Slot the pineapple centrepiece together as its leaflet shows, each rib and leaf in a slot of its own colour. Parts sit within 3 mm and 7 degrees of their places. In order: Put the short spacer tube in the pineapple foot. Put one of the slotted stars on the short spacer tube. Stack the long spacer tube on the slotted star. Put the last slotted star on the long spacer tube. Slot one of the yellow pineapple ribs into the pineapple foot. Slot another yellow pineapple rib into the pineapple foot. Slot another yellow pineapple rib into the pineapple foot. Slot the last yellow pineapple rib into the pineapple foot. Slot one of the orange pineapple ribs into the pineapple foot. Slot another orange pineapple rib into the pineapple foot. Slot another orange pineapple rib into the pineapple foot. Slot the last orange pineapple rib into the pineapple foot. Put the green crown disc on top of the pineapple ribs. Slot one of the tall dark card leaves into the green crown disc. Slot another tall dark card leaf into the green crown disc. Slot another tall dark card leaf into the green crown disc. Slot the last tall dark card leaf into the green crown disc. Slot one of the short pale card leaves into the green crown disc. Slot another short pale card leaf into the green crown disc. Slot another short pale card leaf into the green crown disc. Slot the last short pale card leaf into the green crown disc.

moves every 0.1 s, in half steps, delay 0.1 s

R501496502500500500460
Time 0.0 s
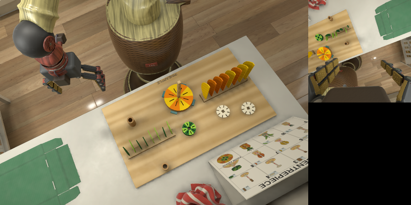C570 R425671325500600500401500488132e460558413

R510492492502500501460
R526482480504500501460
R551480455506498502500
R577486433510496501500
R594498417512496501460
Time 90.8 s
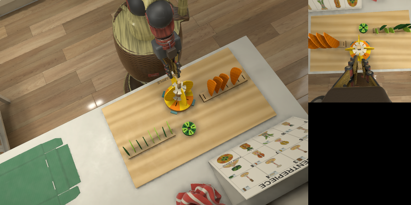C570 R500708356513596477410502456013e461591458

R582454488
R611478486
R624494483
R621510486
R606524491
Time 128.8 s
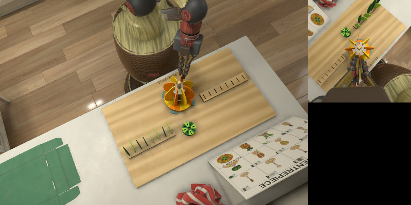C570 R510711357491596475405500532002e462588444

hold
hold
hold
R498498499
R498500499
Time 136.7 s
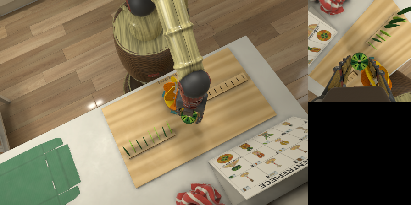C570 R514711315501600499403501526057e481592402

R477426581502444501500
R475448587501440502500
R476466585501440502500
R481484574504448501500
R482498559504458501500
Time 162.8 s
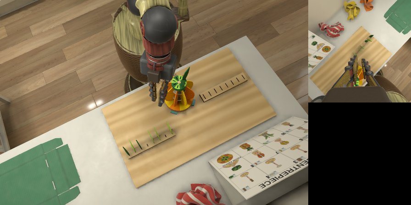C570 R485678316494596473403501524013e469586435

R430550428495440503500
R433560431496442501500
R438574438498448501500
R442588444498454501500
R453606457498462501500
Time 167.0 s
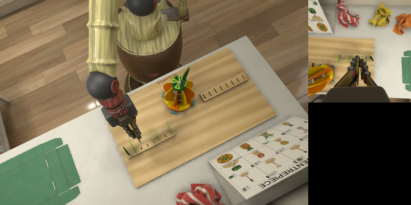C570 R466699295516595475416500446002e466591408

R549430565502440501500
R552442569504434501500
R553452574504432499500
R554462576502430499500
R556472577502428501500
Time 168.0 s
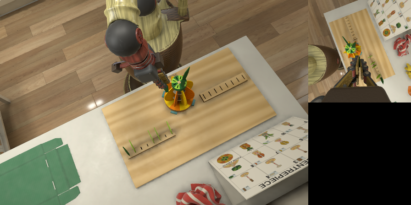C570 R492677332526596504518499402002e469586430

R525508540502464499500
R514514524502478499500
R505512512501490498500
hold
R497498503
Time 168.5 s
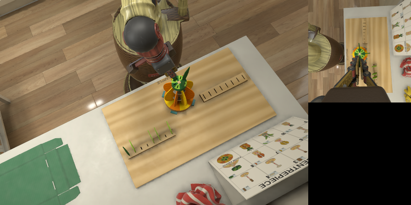C570 R499680341524596513545500411002e469586432

hold
hold
hold
hold
R496498501
hold
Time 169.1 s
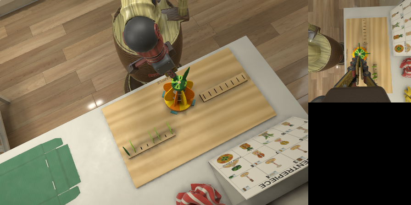C570 R499680341524596512545500411002e469586432

hold
hold
R498514501
R498528501
R498532501
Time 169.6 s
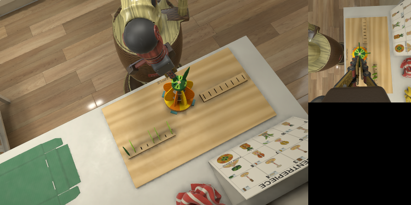C570 R498682341524596513545500411002e469586432

R495524503
R497518503
R497514503
R498516501
R498518501
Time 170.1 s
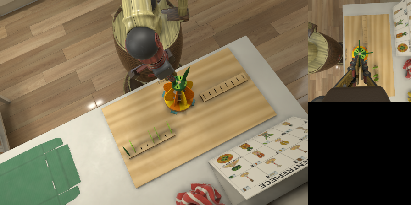C570 R498689341524596512545500411002e469587430

R498514501
R498508501
hold
hold
hold
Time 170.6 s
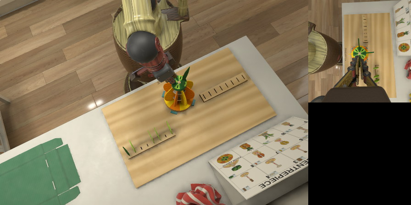C570 R498692341524596512545500411002e470587429

R498498501500500500510
R498498501500500500507
hold
hold
hold
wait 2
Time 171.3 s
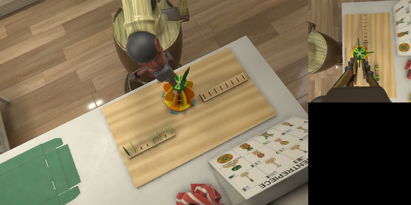C570 R498692341524596513545500411013e470587428

hold
R499472504
R499444504
R498418501
R494412498500502500500
R482430483502514501500
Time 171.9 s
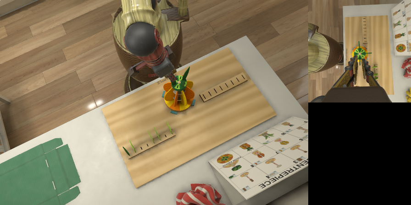C570 R498682341524596512545500411013e469586432

R464458464502530501500
R445482440501548498500
R432494426501560498500
R425504423501566498500
R426512421500566500500
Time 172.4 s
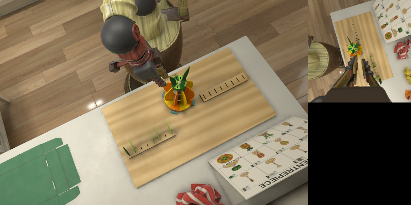C570 R489672329528596505514501401013e469586428

R427520423498566499500
R427524423498566501500
R429532424498566501500
R431540424498564501500
R432552428498562501500
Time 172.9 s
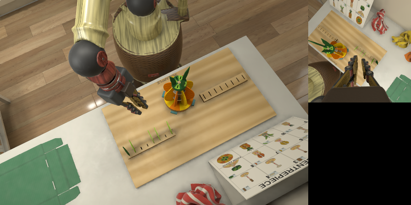C570 R470678307526596488455501411013e466587416

R433562431498560501500
R440576437496556501500
R448592445496548501500
R461606459498538501500
R472618472498528501500
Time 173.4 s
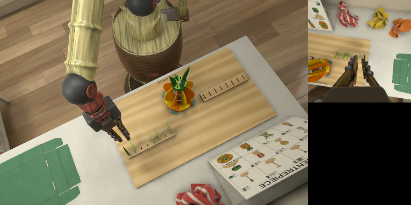C570 R454696289517596476417501444013e462592401

R485618486498516501500
R494610498e488528445
R501590504e489526454
R501568504e493524465
R503550505e494522474
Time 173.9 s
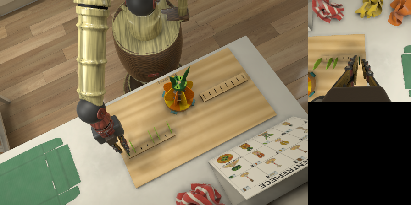C570 R450725284514596474410501456013e458600387

R501532504e495514478
R501516504e498508485
Re498506491
hold
hold
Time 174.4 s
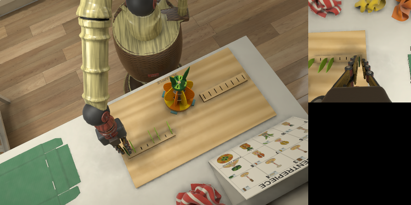C570 R450734285514596474410500456013e458603383

hold
hold
R502496501
hold
R501496502
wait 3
R501496502500500500487
hold
hold
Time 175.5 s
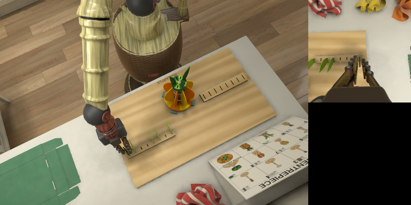C570 R450734285514596474410500456013e458603383

R499498502
hold
hold
hold
hold
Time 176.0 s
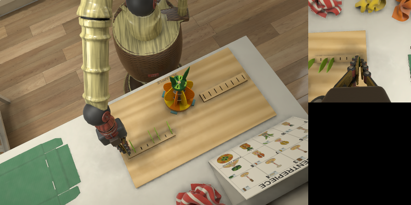C570 R450734285514596474410500456002e458603383

hold
hold
R501486502
R501470502
R501442502
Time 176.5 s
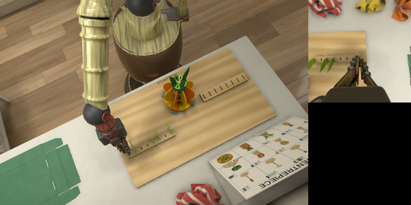C570 R450732285513596474410500456002e458602384

R499416502
R501392502
R505378505
R509372513
R519372523
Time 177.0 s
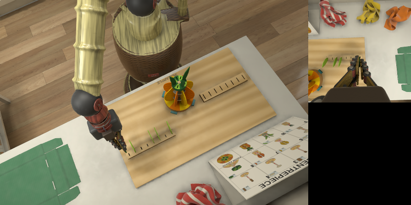C570 R451707285513595473410500456002e460595394

R530376537
R541384550
R550396563504500501500
R557408573506500502500
R566420581
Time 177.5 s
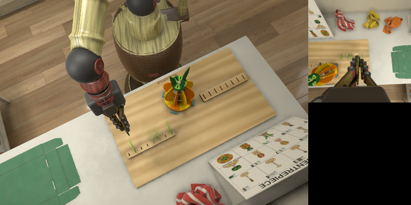C570 R460678298512596474410499456002e466587414

R570430589504500499500
R573440593
R576450596
R577460599
R579470601
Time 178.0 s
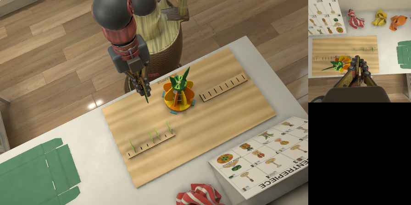C570 R479662322511596475410499456002e469585440

R579478599
R577486599
R569496591
R558506577
R540528554
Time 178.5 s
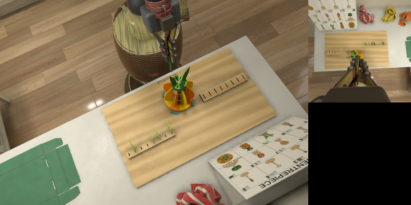C570 R498659347511596475410499456002e461588462

R518558525
R504578507
R499578502
R498562501
R497542503
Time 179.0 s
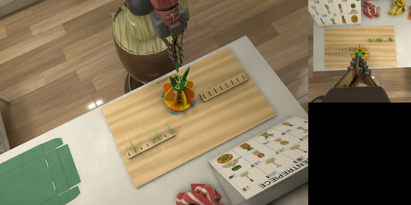C570 R503675352512596477410500456002e458590464

R497522503
hold
hold
hold
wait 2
R495498503
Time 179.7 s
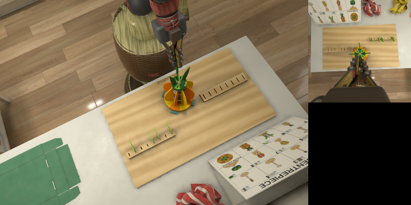C570 R502680352512596476410500456002e458590463

hold
hold
hold
R498512501
R498528501
R498532501
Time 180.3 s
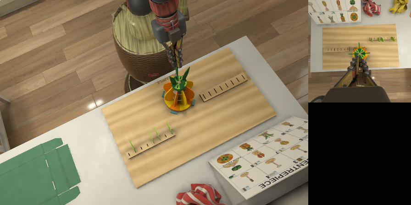C570 R502681352512596476410500456002e458590463

R497524503
R497516503
R497512503
R498516501
R498520501
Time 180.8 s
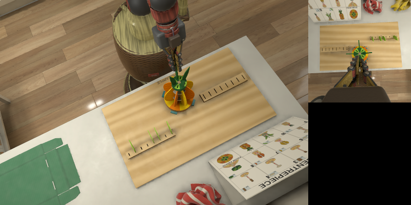C570 R502688352512596476410500456002e459590461

R498516501
R498508501
hold
hold
hold
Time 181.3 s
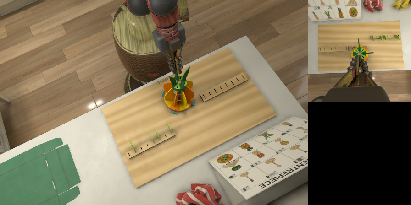C570 R502692352512596476410500456002e459590460

R498498501500500500510
R497498503500500500507
hold
hold
R498496501
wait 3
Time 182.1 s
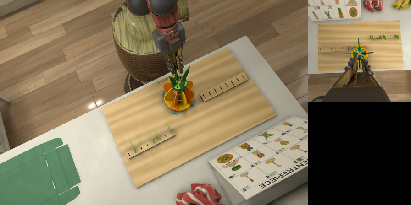C570 R502692352512596476410500456013e459590460

R498474501
R498448501
R498422501
R496412499
R492422481
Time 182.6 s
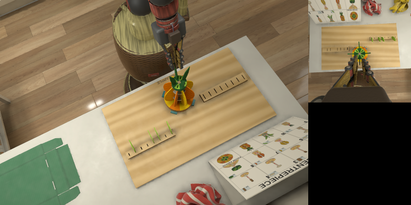C570 R502680352512596476410500456013e458590463

R488446458498500499500
R481480423496498499500
R472510395494498498500
R469542389
R471566397
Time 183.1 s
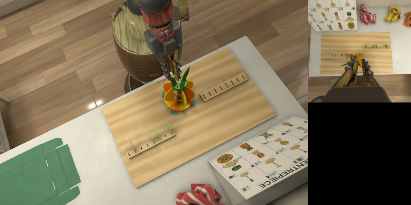C570 R498673334514596474411500455013e464587453

R476588417
R480602435
R483612454
R488620468
R492624483
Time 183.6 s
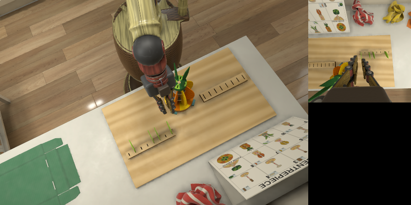C570 R494699314514596474411501455013e470587427

R494624492
R496614499
R497600503
R498580506
R498562506
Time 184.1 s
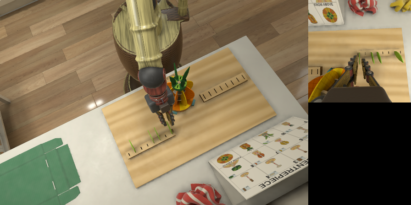C570 R493729312513596474411500455013e472593409

R497544505
R497530503
R497514503
hold
hold
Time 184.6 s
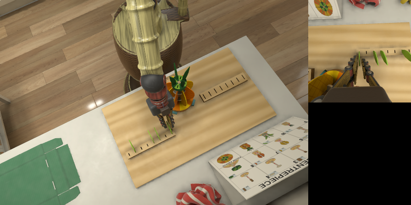C570 R493739312513595473411500455013e473597402

R499496502500500500487
hold
hold
R498498501
hold
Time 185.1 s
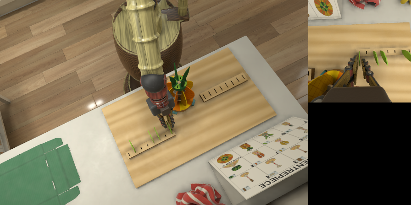C570 R493739312513595473411500455013e474597402

hold
hold
hold
hold
hold
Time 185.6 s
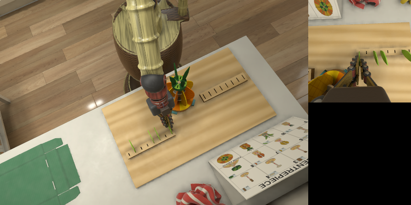C570 R493739312513595473411500455002e474597402

R498494501
R498478501
R498456501
R499426502
R499402502
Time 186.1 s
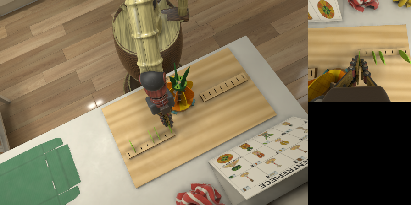C570 R493733312513595473411500455002e473595405

R499380502500504500500
R501370502502510499500
R506370508502522499500
R512376511502534501500
R518386519502548501500
